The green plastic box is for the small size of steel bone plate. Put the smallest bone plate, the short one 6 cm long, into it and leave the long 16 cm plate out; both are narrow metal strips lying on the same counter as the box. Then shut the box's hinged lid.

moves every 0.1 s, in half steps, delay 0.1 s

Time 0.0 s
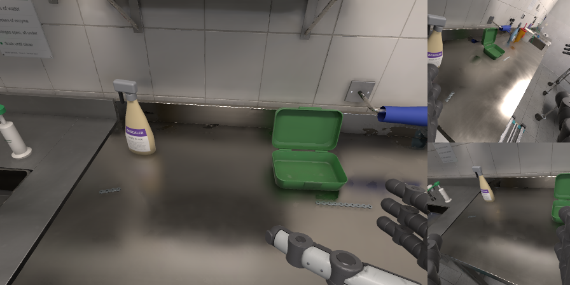C539 R532554286461535586592517535126t500425645i523574647m500574647r477574647e533601192 L372560341593523529536459416126t500576645i523426647m500426647r477426647e260606316

hold
B500497505
B500490517
B500480532
B499470547
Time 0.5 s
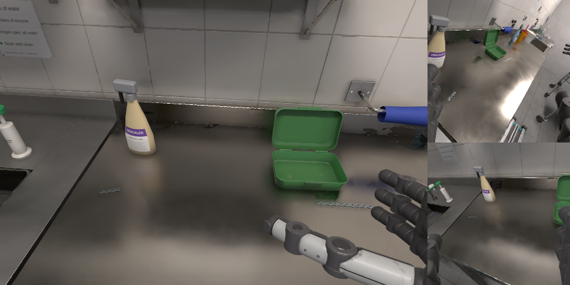C539 R532554293457535584590516539126t500425645i523574647m500574647r477574647e539601199 L370560339592522534540459418126t500576645i523426647m500426647r477426647e260606309

B497463558
B496459566
B494458569
B492460567
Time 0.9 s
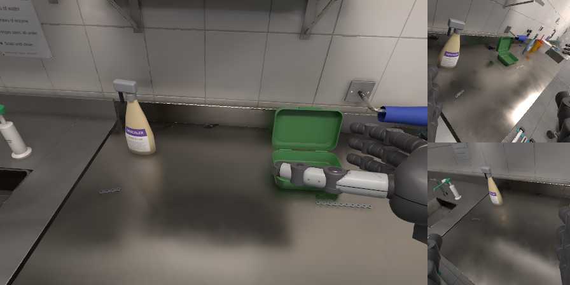C539 R536554314444535575583517554126t500425645i523574647m500574647r477574647e555601218 L368560333585523548553459426126t500576645i523426647m500426647r477426647e262606289

B491465561
B491472551
B492479539
B495488523
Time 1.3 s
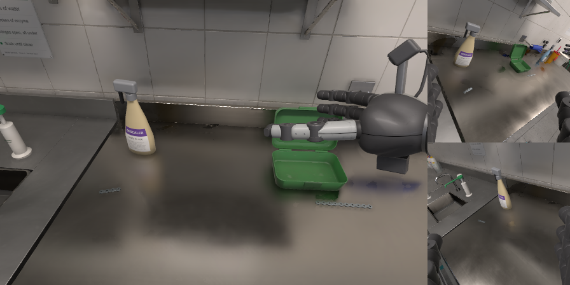C539 R534554333432535564572517568126t500425645i523574647m500574647r477574647e570601245 L365560322575523562565459436126t500576645i523426647m500426647r477426647e270606259

hold
hold
hold
hold
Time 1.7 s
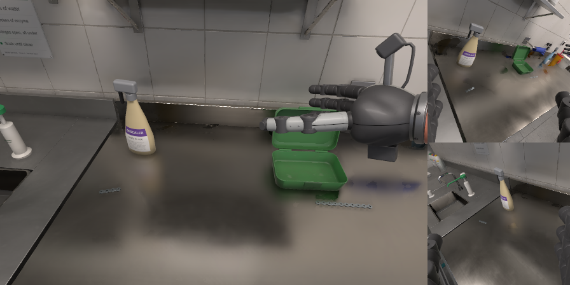C539 R533554336430535563570517569126t500425645i523574647m500574647r477574647e572601250 L364560321573522564567459438126t500576645i523426647m500426647r477426647e272606253

hold
hold
hold
hold
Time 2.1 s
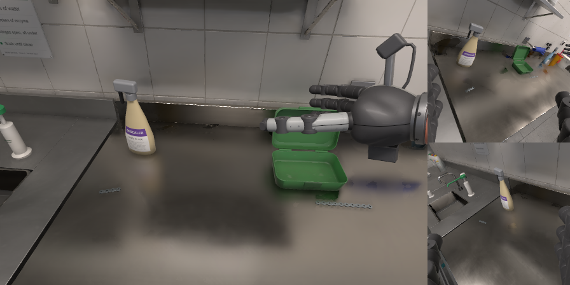C539 R533554336430535563570517569126t500425645i523574647m500574647r477574647e572601250 L365560321573523564567459438126t500576645i523426647m500426647r477426647e272606253

hold
hold
Ri500501500r500501500
Ri500507497r500507497
Ri500516492r500516492
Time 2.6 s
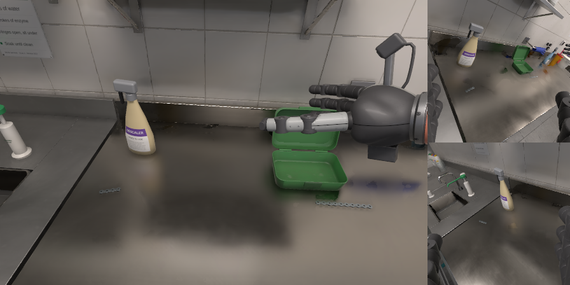C539 R533554336430535563570517569126t500425645i523575647m500574647r477575647e572601250 L365560321573523564567459438126t500576645i523426647m500426647r477426647e272606253

Ri500518490r500518490
Ri500519487r500519487
Ri500514490r500514490
Ri500510493r500510493
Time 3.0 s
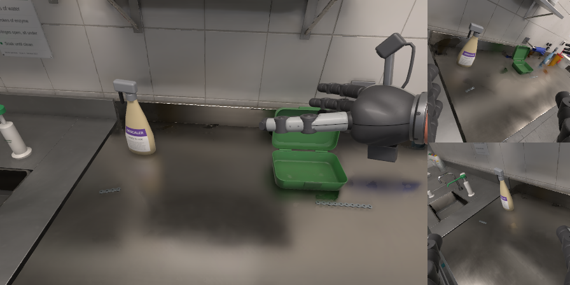C539 R533554336430535563570517569126t500424645i523595635m500574647r477595635e572601250 L364560321573523564567459438126t500576645i523426647m500426647r477426647e272606253

Ri500505496r500505496
hold
R494504500499498498500t500504500m500496500
R478518503499494492500t500510500m500491500
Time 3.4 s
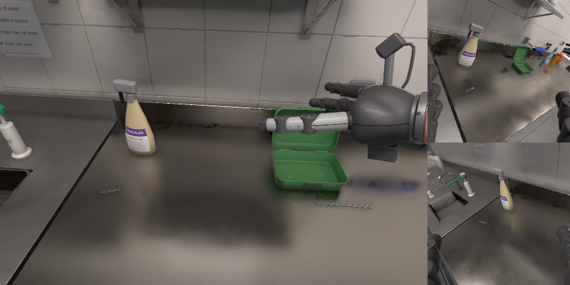C539 R533554336430535562570517569126t500425645i523600631m500573647r477600631e572601250 L364560321573523564567459438126t500576645i523426647m500426647r477426647e272606253

R456532506497490486500t500512500m500489500
R433548508495484479500t500510499m500489499
R419558510495480474500t500508499m500489499
R413562512495478472500t500507500m500489500
